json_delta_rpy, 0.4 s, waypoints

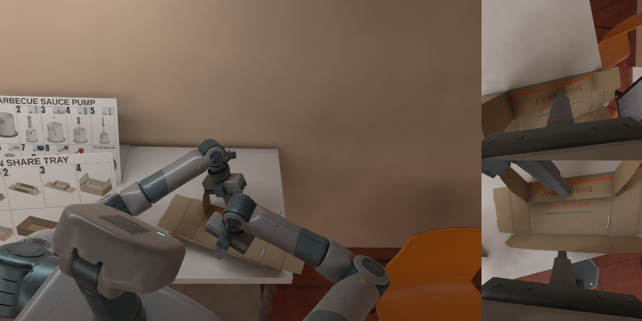R 471 14 59, 2 20 -98, -12 -97 -20, 0. L 634 22 25, -14 -42 -90, 10 -91 41, 0. Camera -116 -219 1165, 64 21 -74, 36 -93 5

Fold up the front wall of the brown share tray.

{"right": {"position": {"x": 50.6, "y": -2.7, "z": 2.8}, "rotation": {"roll": 9.3, "pitch": -4.5, "yaw": 6.6}}, "left": {"position": {"x": -2.1, "y": 0.1, "z": -4.9}, "rotation": {"roll": 0.3, "pitch": 0.4, "yaw": -0.2}}}
